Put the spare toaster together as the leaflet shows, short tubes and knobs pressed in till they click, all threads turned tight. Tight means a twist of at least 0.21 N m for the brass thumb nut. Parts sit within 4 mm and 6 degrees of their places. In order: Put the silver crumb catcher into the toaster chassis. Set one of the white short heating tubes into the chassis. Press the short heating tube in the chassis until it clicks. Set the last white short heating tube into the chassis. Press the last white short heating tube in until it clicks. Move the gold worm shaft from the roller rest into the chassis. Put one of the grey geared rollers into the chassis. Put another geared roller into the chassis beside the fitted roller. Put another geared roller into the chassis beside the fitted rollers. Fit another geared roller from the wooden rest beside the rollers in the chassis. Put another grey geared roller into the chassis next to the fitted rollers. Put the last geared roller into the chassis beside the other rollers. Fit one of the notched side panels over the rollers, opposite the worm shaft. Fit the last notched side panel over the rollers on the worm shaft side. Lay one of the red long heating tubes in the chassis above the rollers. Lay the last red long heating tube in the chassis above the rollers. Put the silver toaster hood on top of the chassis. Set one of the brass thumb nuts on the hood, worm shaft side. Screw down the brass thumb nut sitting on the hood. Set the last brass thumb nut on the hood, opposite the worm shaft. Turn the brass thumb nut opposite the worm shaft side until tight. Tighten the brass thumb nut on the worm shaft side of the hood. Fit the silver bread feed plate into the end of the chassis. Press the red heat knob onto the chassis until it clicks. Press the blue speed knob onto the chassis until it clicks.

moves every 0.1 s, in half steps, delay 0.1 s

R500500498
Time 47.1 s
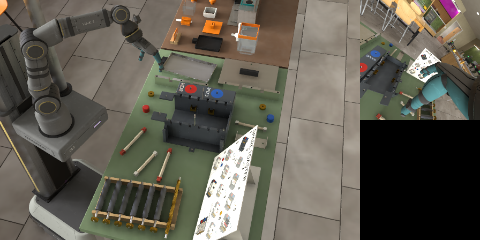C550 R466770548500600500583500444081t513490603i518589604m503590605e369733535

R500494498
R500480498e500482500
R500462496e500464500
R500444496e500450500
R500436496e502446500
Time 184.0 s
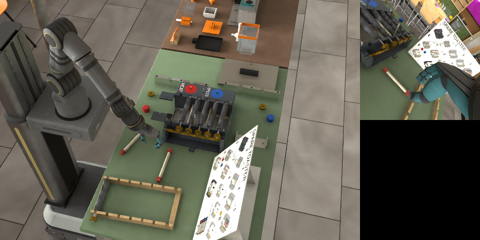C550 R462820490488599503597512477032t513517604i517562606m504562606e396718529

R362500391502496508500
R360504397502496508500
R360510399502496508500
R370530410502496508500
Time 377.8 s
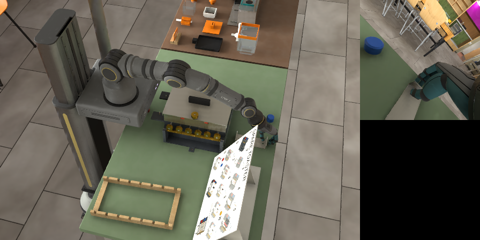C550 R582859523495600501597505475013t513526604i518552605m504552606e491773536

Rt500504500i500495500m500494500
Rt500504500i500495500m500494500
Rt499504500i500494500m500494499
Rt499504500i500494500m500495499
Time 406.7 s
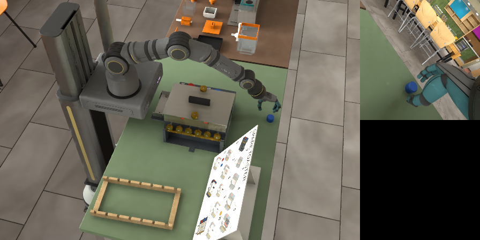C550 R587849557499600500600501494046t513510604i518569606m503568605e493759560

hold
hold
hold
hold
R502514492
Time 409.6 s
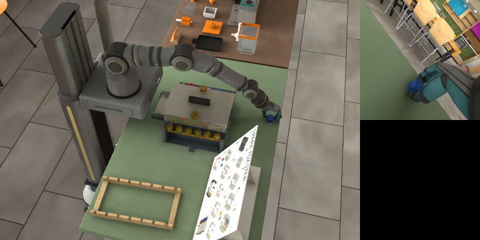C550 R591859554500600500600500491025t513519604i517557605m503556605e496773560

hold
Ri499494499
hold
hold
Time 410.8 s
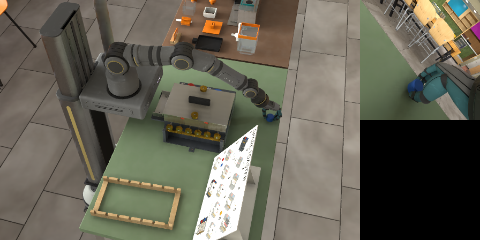C550 R590856554500600500600500491025t513519604i517557605m503555605e496768559

R488370504500502500500
R470366509500506502500
R444384519500510502500t500511498i500493498
R415410528500514502500t500513497i500492498
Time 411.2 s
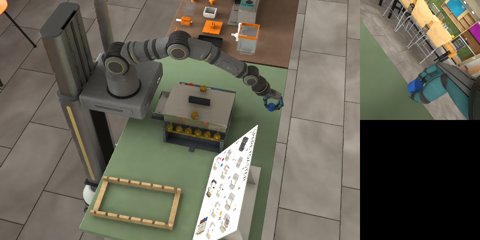C550 R589838555500600500600500490025t513519604i517557605m503555605e492756560

R385444540500520500500t500515496i500491497m501494498
R363470548500524500500t500516496
R349488551500526502500t501517496i499489497m501492498
R345494553500526502500
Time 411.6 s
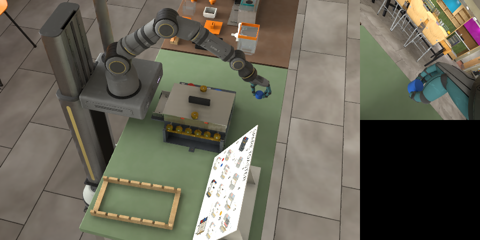C550 R573826561501600500598499481024t512519604i518556605m504555605e481737570

R345498551500526502500
R351500551500526502500
R365506546500524502500
R385512540500520500500
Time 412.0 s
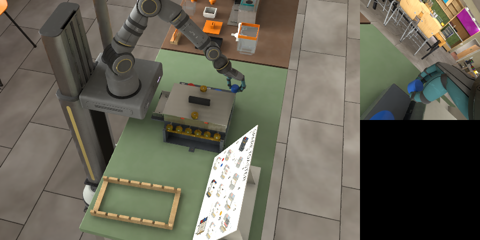C550 R545826571500600500594500466024t512519604i517556605m504555605e460726590

R420520527500514500500
R452528515500510500500
R478524506t501515497i500492498m500494498
Rt501512498i500494499
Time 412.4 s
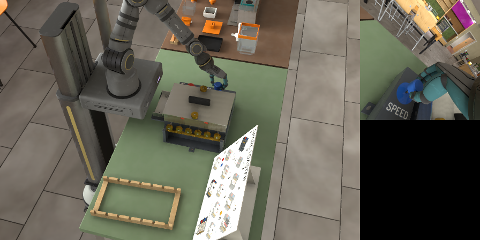C550 R533829576500600500591500458024t512519604i517556605m504555605e454726597

R498506500
hold
hold
hold
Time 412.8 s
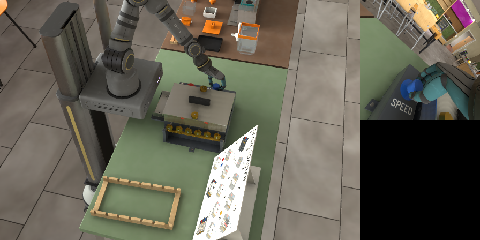C550 R531831576500600500590500457025t512518605i518556605m504555606e454727599

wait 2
R504498494
R506498490502498500500
R508500490
R506506492
R504510496
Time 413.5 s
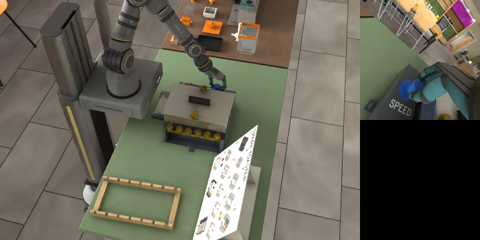C550 R532831575500600500591500458025t512518605i518556605m504555606e455727598

R502514498
R500514498
R500514496
R500514498
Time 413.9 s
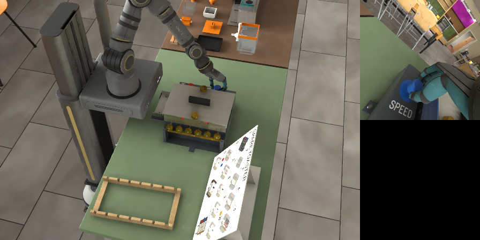C550 R533833575500600500591500458025t512518605i518556605m504555606e457728598

R500514498
R500514498
R500514498
R500510498
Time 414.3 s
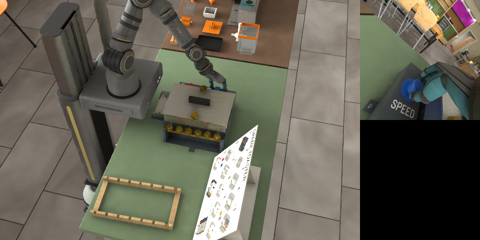C550 R533835575500600501591500458025t512518605i518556605m504555606e459729599

hold
R500502498
hold
hold
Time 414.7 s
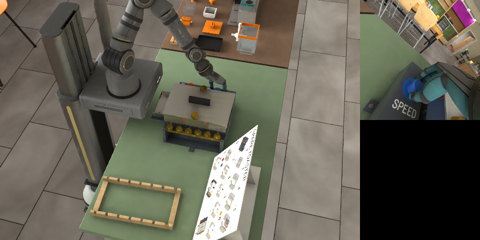C550 R533837575500600501591500458025t512518605i518556605m504555605e460730599

R500502498t502516496i499491497m500493497
R500504498t503528490i499484494m500489495
R500508498t504536485i499478491m500486494
R500512498t505540481i499476489m501485493
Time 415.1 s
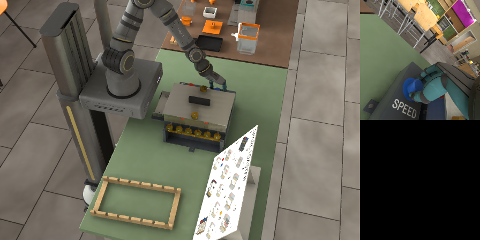C550 R533837575500600501591500458023t513519604i518555605m503554605e460730599

R500516498t505543477i499473487m502484492
R500520498t506546473i498471485m502482491
R500522498500498500500
R500524498t506546472m499483492
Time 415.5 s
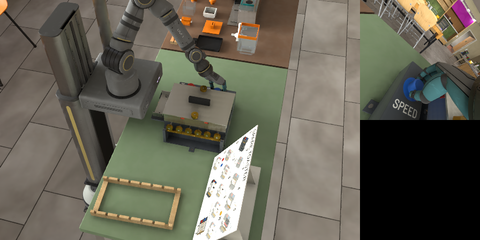C550 R533837575500600501591500458022t513520604i519555604m505554605e460731600

hold
hold
hold
hold
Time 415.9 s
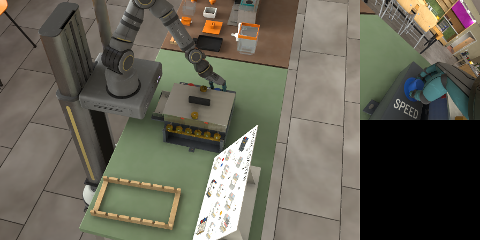C550 R533838575501600501591499459021t513520604i519554604m502554604e461731600

R500506496
R500494496t504538482i498478490m502488495
R500492496t501514497i499492498m501495499
Rt500499500i499500500m499500500
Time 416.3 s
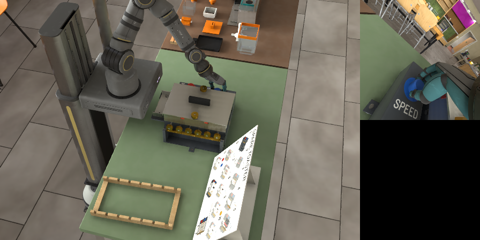C550 R533838575501600501591500459021t513520604i519554604m502554604e460731599

Ri499501500m499501500
Rt500499499i500501499m500502499
Rt500499499i500502499m500502499
Rt500495499i500506500m500506500
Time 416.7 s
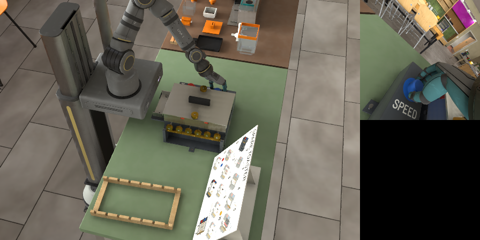C550 R533837575500600500591500459027t514517604i519556605m502556604e460730599

Rt499491500i499514501m500511501
Rt499493500i499511501m501510501
Rt499497501i499505501
Rt500501500
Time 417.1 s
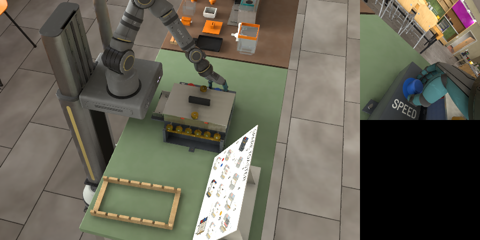C550 R533837575500600501591500459044t513510604i518568605m502565605e460730599

Rm501501500
R500496498
R500480498t500501501
R500458498t500498501i500503500m500503501
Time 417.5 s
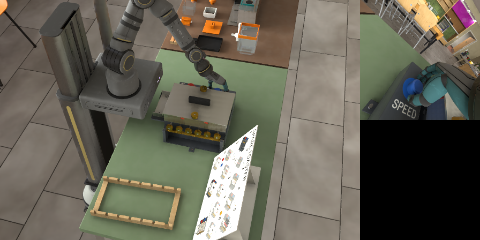C550 R533836575500600500591500459044t513511604i518568606m503568605e459730599

R500424500t500492501i500508500m500509501
R498396502t500491500i500509500m500510500
R488382510
R476382520
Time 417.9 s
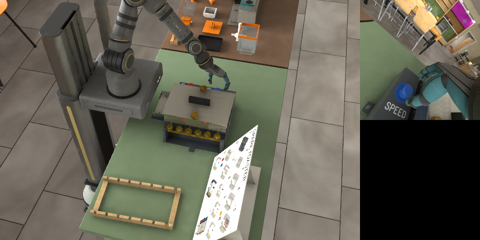C550 R532821575501600500591500459061t513503605i518576606m503577605e449723594

R455406535
R441432547
R439462549
R449480543
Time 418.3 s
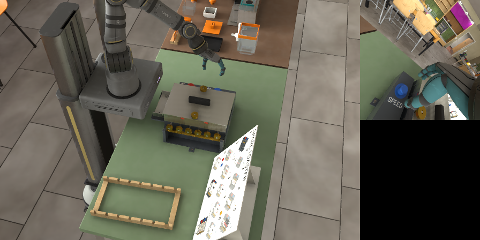C550 R526809581501600501591500459063t513502605i518577606m503578605e436720590

R467492527
R484496514
hold
hold
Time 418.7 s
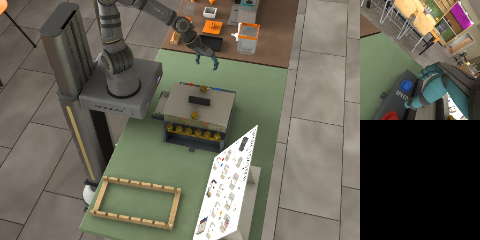C550 R520807586500600500591500459063t513501605i518577606m503578605e427720592

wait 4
R502502498
hold
hold
R502500498
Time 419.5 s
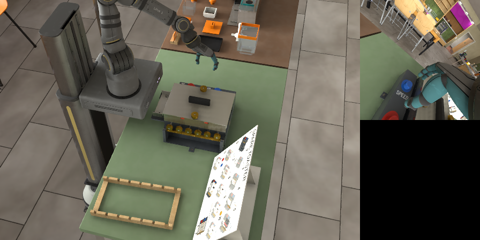C550 R520807586500600501591500459063t513501605i518577606m503578605e428720592

hold
hold
hold
hold
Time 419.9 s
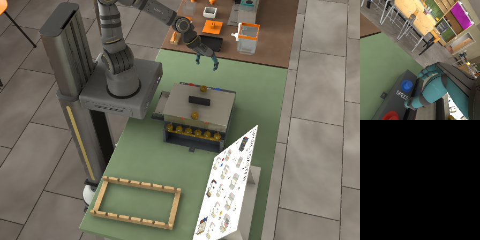C550 R520807586500600501591500459063t513501605i518577606m503578605e428720592

hold
hold
hold
hold
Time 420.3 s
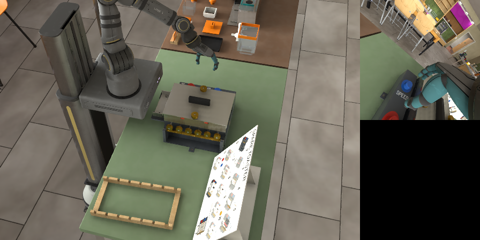C550 R520807586500600501591500459063t513501605i518577606m503578605e428720592

done
